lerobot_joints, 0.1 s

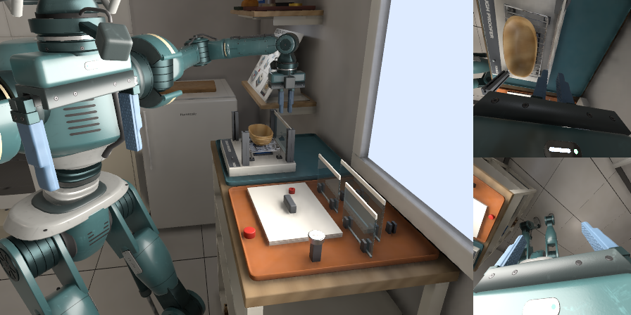R joints 140 52 -110 114 -55 97 -121, 355 -217 342, 0 0 -100, 0 -100 0, 110. L joints 85 108 -80 98 92 -95 -62, 264 600 182, 0 0 -100, 79 61 0, 18. Torso joints 396. Base. Camera 683 -456 501, -46 79 -40, 87 49 -2
{"right_j1.pos": 139.8, "right_j2.pos": 52.1, "right_j3.pos": -110.4, "right_j4.pos": 114.3, "right_j5.pos": -55.1, "right_j6.pos": 96.8, "right_j7.pos": -121.2, "right_grip.pos": 100, "left_j1.pos": 85.0, "left_j2.pos": 108.2, "left_j3.pos": -79.6, "left_j4.pos": 98.3, "left_j5.pos": 92.3, "left_j6.pos": -95.2, "left_j7.pos": -61.8, "left_grip.pos": 16, "t1.pos": 395.6, "forward.pos": 0.0, "left.pos": 0.0, "turn_left.pos": 0.0}

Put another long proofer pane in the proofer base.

{"right_j1.pos": 139.8, "right_j2.pos": 52.1, "right_j3.pos": -110.4, "right_j4.pos": 114.3, "right_j5.pos": -55.1, "right_j6.pos": 96.8, "right_j7.pos": -121.2, "right_grip.pos": 100, "left_j1.pos": 84.4, "left_j2.pos": 101.2, "left_j3.pos": -76.8, "left_j4.pos": 99.4, "left_j5.pos": 92.2, "left_j6.pos": -97.3, "left_j7.pos": -53.7, "left_grip.pos": 21, "t1.pos": 395.6, "forward.pos": 0.0, "left.pos": 0.0, "turn_left.pos": 0.0}
